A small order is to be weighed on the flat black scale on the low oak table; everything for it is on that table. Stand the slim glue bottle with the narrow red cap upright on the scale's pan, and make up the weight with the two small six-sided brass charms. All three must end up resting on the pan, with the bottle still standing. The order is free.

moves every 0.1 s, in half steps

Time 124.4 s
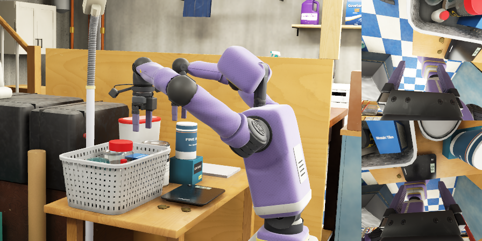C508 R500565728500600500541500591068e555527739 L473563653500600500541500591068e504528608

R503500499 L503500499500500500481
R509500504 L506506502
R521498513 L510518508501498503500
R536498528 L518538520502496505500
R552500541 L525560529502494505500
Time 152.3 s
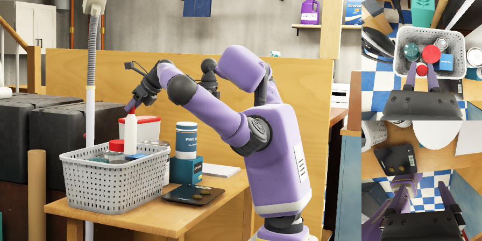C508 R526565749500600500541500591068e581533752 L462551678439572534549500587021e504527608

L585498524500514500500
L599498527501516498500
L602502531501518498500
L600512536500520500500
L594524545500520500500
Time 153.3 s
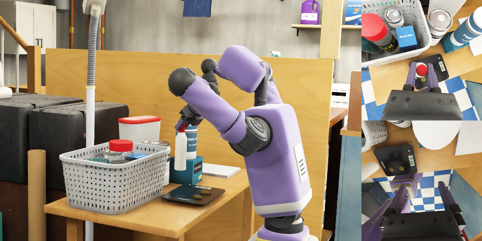C508 R526565749500600500541500591068e581533752 L502571705453571552575500566021e504524627

L533576557499516497500
L524572538499512497500
L514566519500508500500e490534541
L509556506e492528529
L504544500
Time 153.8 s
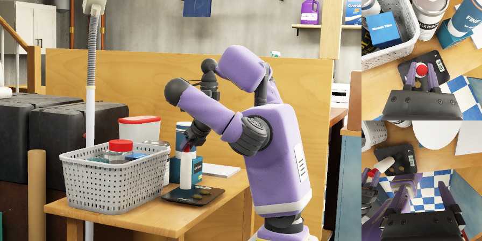C508 R526565749500600500541500591068e581533752 L506589713458572556580500560021e501532641

L502530496
L502518496
L502508496
hold
hold
L501498498500500500529
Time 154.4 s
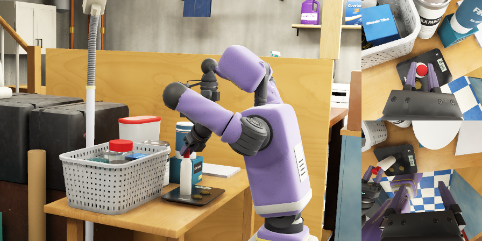C508 R526565749500600500541500591068e581533752 L506593713458572556580500560021e500535643

hold
hold
hold
L502498496
L506492491
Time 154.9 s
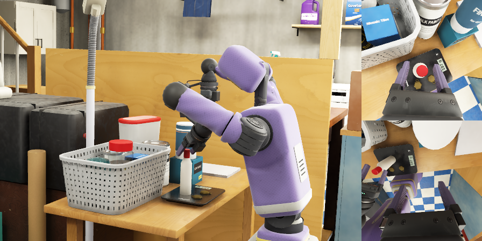C508 R526565749500600500541500591068e581533752 L506593713458572556580500560050e500535643

L510482485
L519468473
L528454464
L533442455
L534438453e522456457
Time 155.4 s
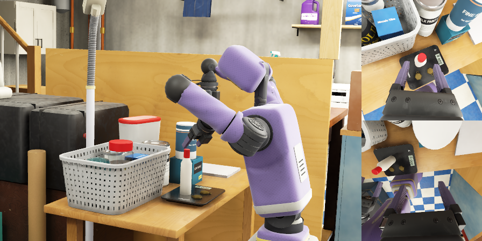C508 R526565749500600500541500591068e581533752 L512583705458572556580500560050e502528636

L533440455
L531446461
L520462472
L512476481
hold
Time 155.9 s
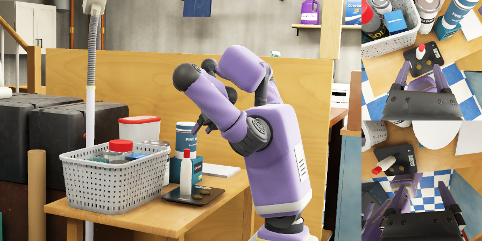C508 R526565749500600500541500591068e580533752 L519571696458572556580500560050e507520627

L503496497
hold
hold
hold
hold
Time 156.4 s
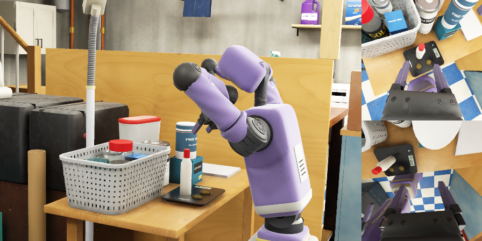C508 R526565749500600500541500591068e580533752 L519570696458572555580500560050e507520627

hold
hold
hold
hold
hold
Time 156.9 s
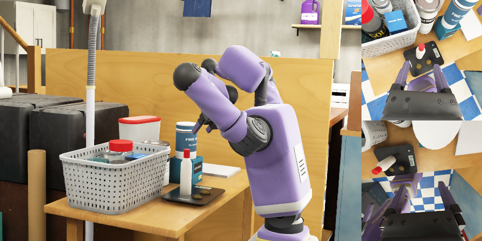C508 R526565749500600500541500591068e581533752 L519570696458572555580500560050e507520626

done
